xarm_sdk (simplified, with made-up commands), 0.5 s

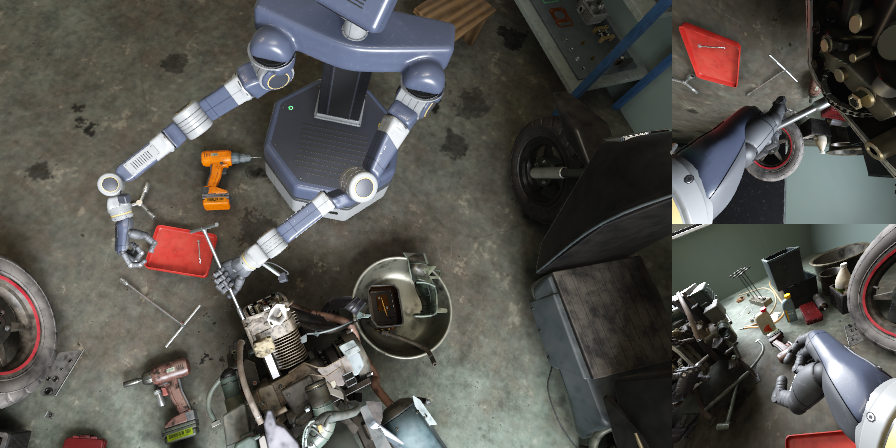R 615 -466 346, 24 78 -58, 95 -32 -3, 10, tips 17 29 106, 18 65 108, 6 43 74, -10 41 66, -21 40 59. L 697 -255 354, 85 -52 4, 19 38 91, 0, tips 54 -100 78, 23 -47 56, 5 -45 53, -12 -42 47, -29 -42 44. Base. Camera 930 -5 1641, -38 4 -92, -16 98 11
right.set_servo_cartesian([614.6, -465.6, 346.5, -177.2, -54.6, 69.3])
right.set_gripper_position(89)
right.move_thumb(17.2, 29.1, 106.0)
right.move_index(17.7, 65.1, 108.1)
right.move_middle(6.2, 43.2, 73.9)
right.move_ring(-10.2, 40.5, 66.5)
right.move_little(-21.2, 39.5, 59.2)
left.set_servo_cartesian([697.2, -255.0, 354.3, 87.4, 24.6, 57.4])
left.set_gripper_position(0)
left.move_thumb(54.5, -100.0, 78.0)
left.move_index(22.5, -46.7, 56.1)
left.move_middle(4.9, -44.8, 52.8)
left.move_ring(-12.4, -42.4, 46.9)
left.move_little(-29.1, -42.3, 44.1)
base.move(0.0, 0.0, 0.0)

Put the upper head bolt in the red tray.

right.set_servo_cartesian([614.4, -465.6, 346.8, -177.3, -54.6, 69.4])
right.set_gripper_position(92)
right.move_thumb(17.1, 29.0, 106.0)
right.move_index(18.3, 64.5, 108.1)
right.move_middle(6.2, 43.4, 73.6)
right.move_ring(-10.3, 40.5, 66.4)
right.move_little(-21.6, 39.6, 58.6)
left.set_servo_cartesian([696.4, -251.7, 354.6, 87.5, 24.6, 56.9])
left.move_thumb(54.3, -99.8, 78.3)
left.move_index(22.7, -49.1, 54.9)
left.move_middle(4.9, -47.8, 51.7)
left.move_ring(-12.6, -45.0, 46.1)
left.move_little(-29.5, -43.7, 43.4)
base.move(-0.1, -0.1, 0.0)
